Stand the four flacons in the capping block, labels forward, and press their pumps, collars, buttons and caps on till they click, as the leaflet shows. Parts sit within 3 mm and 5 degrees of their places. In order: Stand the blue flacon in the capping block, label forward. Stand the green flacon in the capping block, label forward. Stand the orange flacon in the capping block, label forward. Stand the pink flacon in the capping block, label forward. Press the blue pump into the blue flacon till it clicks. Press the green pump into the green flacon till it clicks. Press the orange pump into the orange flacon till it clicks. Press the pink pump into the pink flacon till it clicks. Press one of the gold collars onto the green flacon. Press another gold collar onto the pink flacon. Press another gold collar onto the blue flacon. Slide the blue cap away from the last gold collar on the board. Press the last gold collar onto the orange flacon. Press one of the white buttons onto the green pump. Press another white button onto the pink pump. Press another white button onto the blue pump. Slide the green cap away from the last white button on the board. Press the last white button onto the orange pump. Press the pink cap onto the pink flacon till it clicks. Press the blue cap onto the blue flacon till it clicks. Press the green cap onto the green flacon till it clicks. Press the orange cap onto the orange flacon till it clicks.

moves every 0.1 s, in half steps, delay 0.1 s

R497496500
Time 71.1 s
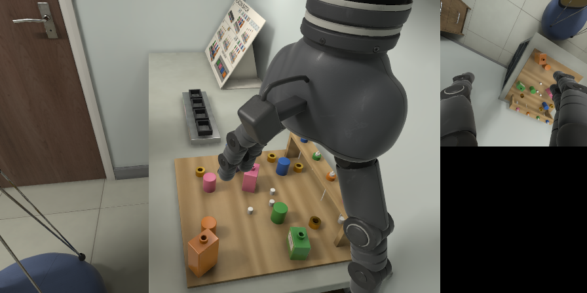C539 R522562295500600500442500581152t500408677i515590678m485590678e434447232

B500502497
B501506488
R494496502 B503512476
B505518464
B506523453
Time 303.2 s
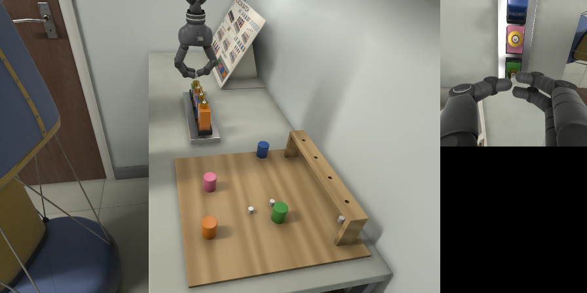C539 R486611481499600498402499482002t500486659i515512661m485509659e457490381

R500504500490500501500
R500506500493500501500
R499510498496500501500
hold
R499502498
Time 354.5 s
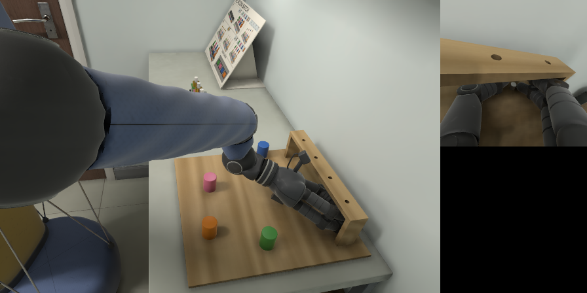C539 R576628348590532470479472406013t500481676i515517678m485517678e465532290

Rt500504500i500496500m500495500
Rt500504500i500496500m500494499
Rt500504500i500496500
Rt500499500i500496500m500499499
Ri500496500
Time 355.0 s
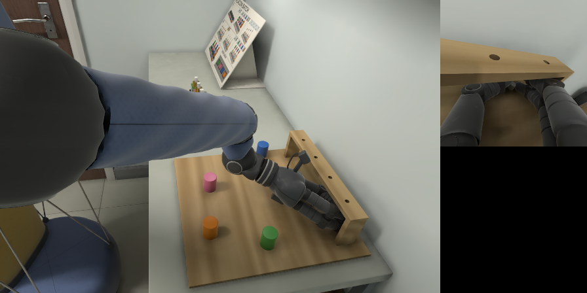C539 R576628348590532470479472406004t500486677i515511678m485513679e465532290

Rt500501499i500501500m500498499
Rt500506498i500499499m500496499
hold
Rt500504499i500499500
Rt500502500
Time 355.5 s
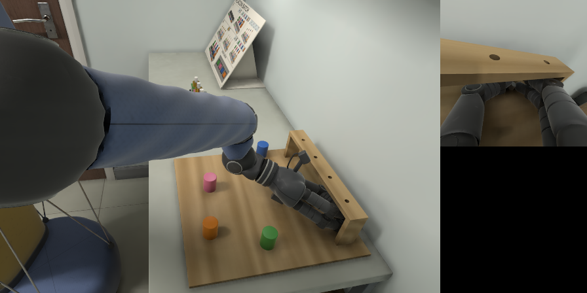C539 R576628348590532470479472406002t500487676i515509677m485514679e465532290

Rm500495498
hold
R494498502t500503499
R480496504t500504498i500499499m500494498
R464494508
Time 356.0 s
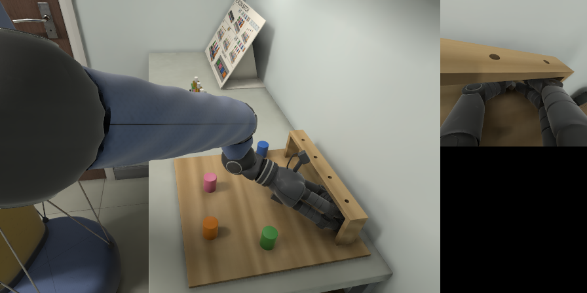C539 R576628348590532470479472406002t500487677i515509678m485513678e465532290

R454494508t500504498i500498499
R451494508i500499500
R451496508m500494498
R450496509
R450496509e506506510
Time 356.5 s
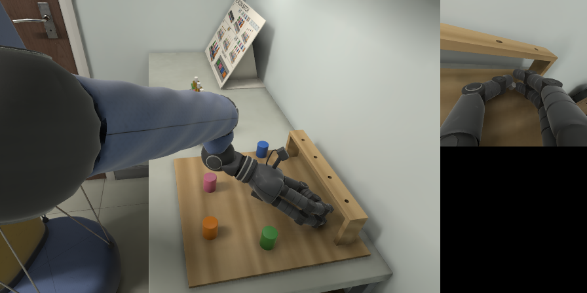C539 R564628350590532470479472406000t500487676i515507677m485513678e464534288

R453498510e511486530
R458500507e511468543
R467498508e510462545
R483498505e505476527
R494498502
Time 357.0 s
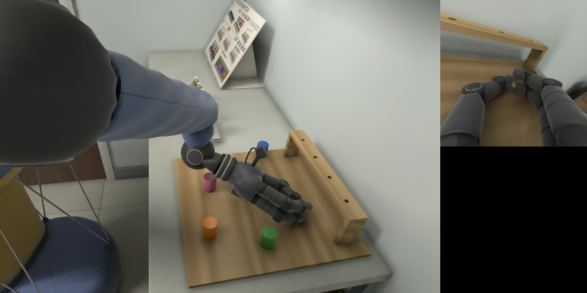C539 R553628352590532471479472406000t500487676i515507677m485513678e466528295

Rt500503499i500501500
Rt500502500m500495499
Rt500501500m500496499
Rt500501500m500499500e500492506
R497496503t500500499m500501500e499484511
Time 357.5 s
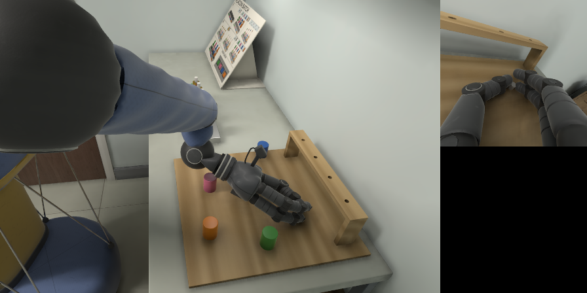C539 R553628351590532470479472406001t500487677i515508677m485513679e467527297

Rt500498499i500502500m500502500e500490506
Rt500497499i500503500m500503499
Rt500496500i500505500m500504499
Rt500492501i500511501m500507500
Ri500510501
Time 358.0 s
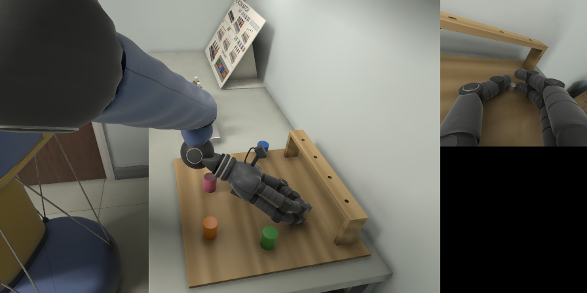C539 R553628351590532470479472406009t500483676i515512677m485517678e467524300

Ri500508501
Rt500498500m500501500
hold
Ri500501500e498494504
R494496505e499482514
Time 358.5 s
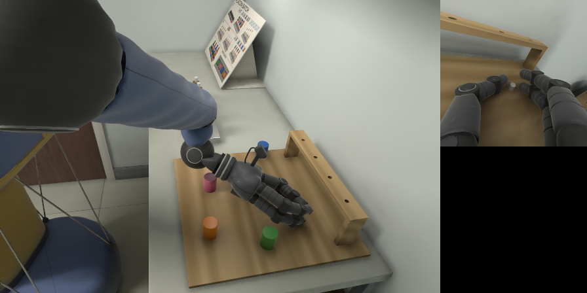C539 R553628351590532470479472406022t500477677i515521678m485522679e467524300

R477488510e500464537
R458484516e503450561
R455480518e501446571
R461484516498502501500e498450571
R474490510e498462555
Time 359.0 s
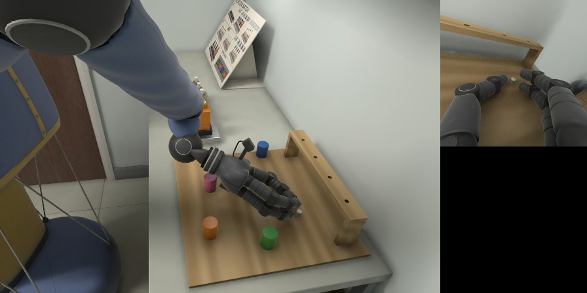C539 R545625355590532470479472406022t500477677i515521678m485522679e467513312

R487494506e499474538
R494496502e498482528
Re496484522
hold
hold
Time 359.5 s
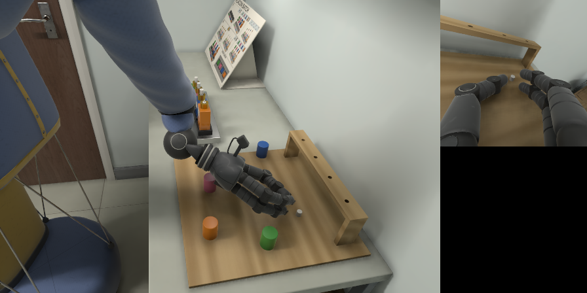C539 R543625355590532470479471407022t500477677i515521678m485522679e466504324

R497496503
hold
hold
R498488501503502513500
R500480500508502527500
R499470498514500541500
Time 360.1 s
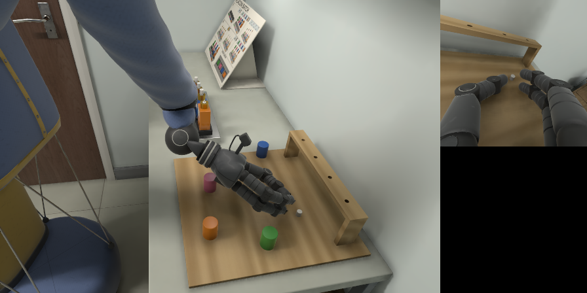C539 R543624355587538469479472406022t500477677i515521678m485522679e464502321

R500466500518498551500
R504462505520498557500e439492373
R505460506522498558500e458520388
R505462503522498561500
R504464499520498559500
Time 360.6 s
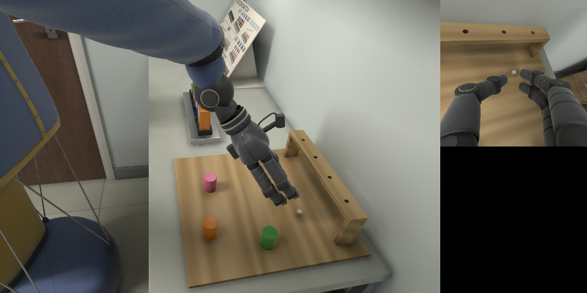C539 R543616355559578479491481402022t500477677i515521678m485522679e450497291

R506464500520500559500
R504466502522500558500
R504476502519500552500e521504533
R504488499514500543500e525502547
R501498502509500532500
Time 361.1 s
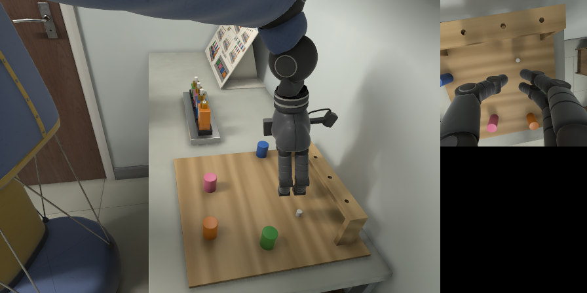C539 R544610355513599496497496400022t500477677i515521678m485522679e450499290

R500510503506500519500
R498510501502500509500
hold
hold
hold
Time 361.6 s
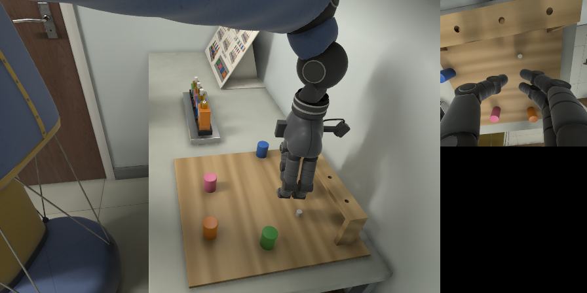C539 R544612355500600500498500400022t500477677i515522678m485522679e454501295

hold
hold
R500498500
R500498500
hold
hold
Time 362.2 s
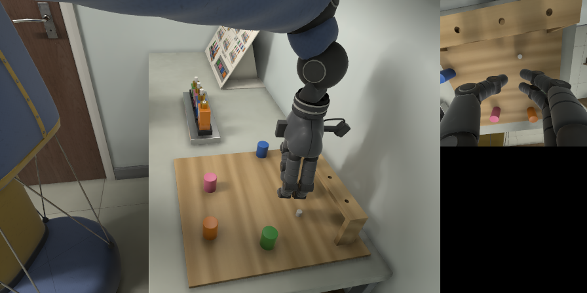C539 R544612355500600500498500400022t500477677i515522678m485522679e454501296

Rt500497501i500503501m500503500
Rt500482505i500518505m500517504
Rt500462507i500538506m500542506
Rt500445502i500556501m500553502
Rt500450496i500552495m500548496
Ri500535493m500533493
Rt500484494
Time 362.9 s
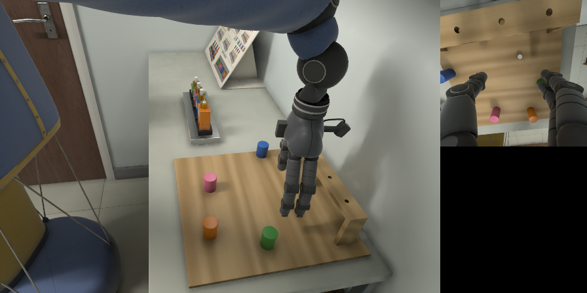C539 R544612355500600500498500400127t500424682i515574683m485573683e454501296

Ri500506498
hold
Rt500506500i500492500m500493500
R498494501t500514500i500487500m500488500
R498490501i500488500m500489500
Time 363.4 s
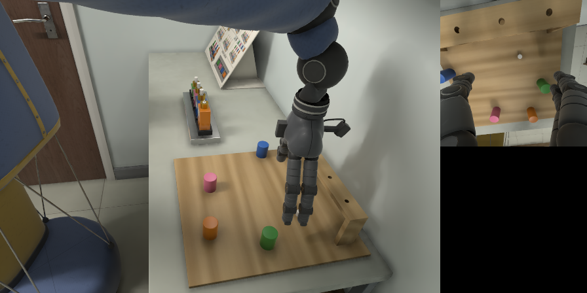C539 R544612355500600500498500400152t500410676i515589678m485589678e454501296

R500490503t500509500i500489500m500490500
R500492503t500506500i500488500m500489500
R501492502t500505500i500488500m500489500
R503494500t500506500i500489500m500489500
R504498499t500506500i500488500m500489500
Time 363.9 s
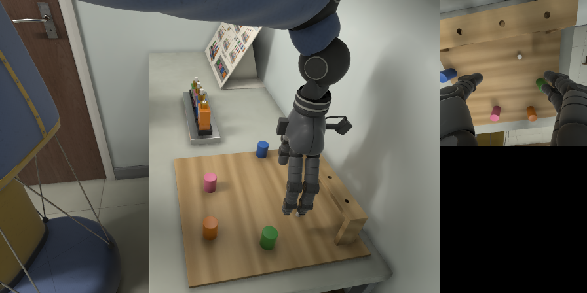C539 R544610355500600500498500400118t500427677i515567678m485568678e454500296

R504502499t500507500i500488500m500489500
R503504500t500508500i500488500m500489500
R503506500t500509500i500488500m500489500
R504508499500498500500t500509500i500488494m500489498
R506508498t500509500i500488489m500488493
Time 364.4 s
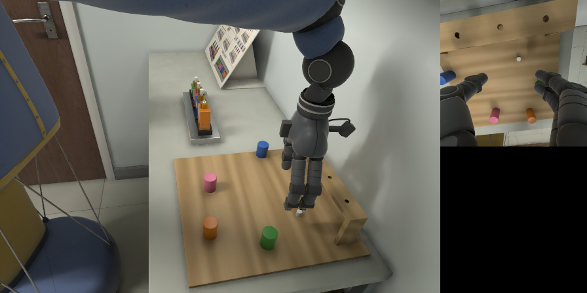C539 R546611354500600500498500400093t500437677i515551678m485554678e454501297

R506508498t500509500i500487483m500488488
R506512498t500509500i500489487m500487484
R504514499t500511494i500490492m500489488
R504514499t500512489i500490498m500490493
R506514498t500512485i500488500m500491498
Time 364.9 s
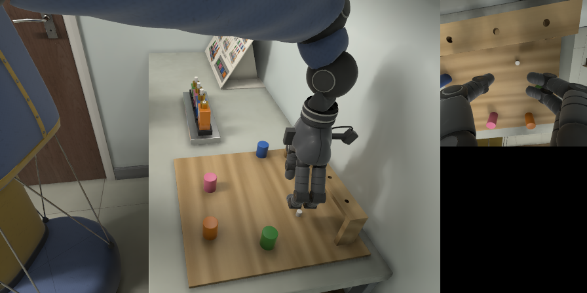C539 R548615353500600500499500400059t500451676i515532660m485533662e456503297

R506514498500498500500t500512487i500494500m500488500
R504514499t500509492i500495500m500495500
R504512499t500507496i500497500m500495500
R504512499t500506499m500497500
R503512500t500505500
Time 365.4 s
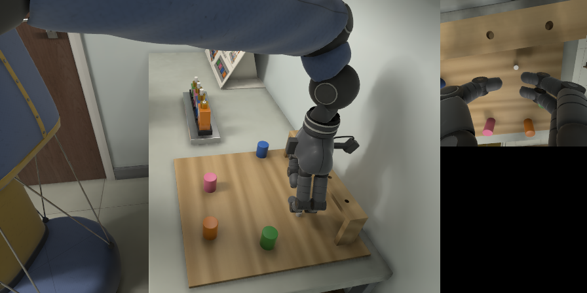C539 R550620352500600500500500400030t500469659i515521660m485522660e458506297

R503512500t500508500
R503510500
R500508500t500505500
R500506500t500502499i500497499m500497499
R500506500t500501500i500499500m500500499
